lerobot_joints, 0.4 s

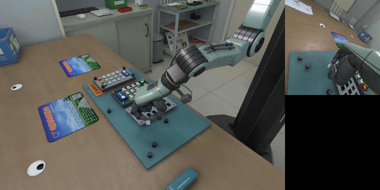R joints -34 16 86 -27 -77 48, 608 265 57, 0 0 -100, 97 -24 0, 0, tips 22 41 128, 25 69 131, 8 52 79, -13 49 71. Torso joints 670. Base. Camera 656 705 522, -6 -78 -62, -100 9 -2
{"j1.pos": -34.3, "j2.pos": 15.9, "j3.pos": 86.1, "j4.pos": -27.4, "j5.pos": -77.0, "j6.pos": 48.3, "grip.pos": 0, "thumb_x.pos": 22.1, "thumb_y.pos": 41.1, "thumb_z.pos": 128.4, "index_x.pos": 24.6, "index_y.pos": 69.0, "index_z.pos": 130.7, "middle_x.pos": 8.4, "middle_y.pos": 52.5, "middle_z.pos": 78.5, "ring_x.pos": -13.1, "ring_y.pos": 49.1, "ring_z.pos": 70.6, "t1.pos": 669.6, "forward.pos": 0.0, "left.pos": 0.0, "turn_left.pos": 0.0}

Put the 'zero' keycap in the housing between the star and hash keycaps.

{"j1.pos": -18.6, "j2.pos": 8.0, "j3.pos": 97.2, "j4.pos": -10.0, "j5.pos": -69.6, "j6.pos": 15.9, "grip.pos": 0, "thumb_x.pos": 22.4, "thumb_y.pos": 44.8, "thumb_z.pos": 126.7, "index_x.pos": 24.9, "index_y.pos": 65.0, "index_z.pos": 129.0, "middle_x.pos": 8.4, "middle_y.pos": 52.9, "middle_z.pos": 77.6, "ring_x.pos": -13.7, "ring_y.pos": 50.9, "ring_z.pos": 68.4, "t1.pos": 669.6, "forward.pos": 0.0, "left.pos": 0.0, "turn_left.pos": 0.0}
